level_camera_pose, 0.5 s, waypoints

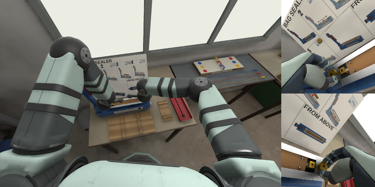R 34 656 394, -1 100 0, 31 1 95, 16, tips 12 25 104, 19 55 105, 5 52 105, -9 36 47. L -213 656 346, 0 100 0, 50 0 -86, 16, tips 16 -25 104, 20 -54 105, 5 -54 105, -8 -34 54. Base. Head 4 57. Camera 760, 0 84 54, 100 0 0
R509664349499600500531501595016t500500500i500500500m500500500r500500500 L447664336500600500550500414016t500500500i500500500m500500500r500500500 B500500500 E500500

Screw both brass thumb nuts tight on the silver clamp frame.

R508664349499600500532500595001t509522492i498488496m500494498 L446664337500600499517499401001t495480493i499509497m500510496r500500496
